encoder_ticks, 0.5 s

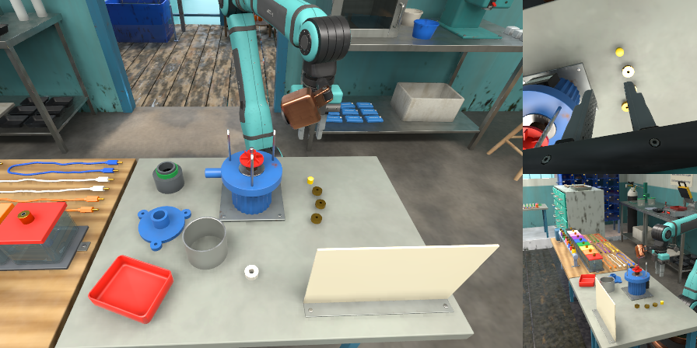R joints -20 -31 125 0 86 20, 324 96 180, 0 1 -100, 0 100 1, 35. Camera 927 -60 582, -75 4 -66, 4 100 2
1822,1690,3468,2051,3030,2274,35

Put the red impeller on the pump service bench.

2067,1732,3348,2049,3111,2029,35
